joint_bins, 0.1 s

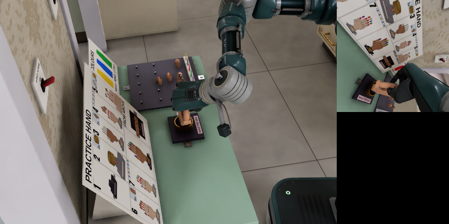R joints 100 -4 -98 83 57 -110 68, 547 95 145, 3 -59 -81, 100 2 2, 3, tips 15 35 124, 16 59 125, 7 45 62, -10 43 56, -22 41 51. Torso joints 598. Base. Camera 527 902 905, 6 -72 -69, -100 -3 -6

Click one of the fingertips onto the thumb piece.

128 128 128 128 128 128 128 0 127 119 130 126 138 131 128 128 128 128 128 128 128 128 128 128 128 128 128
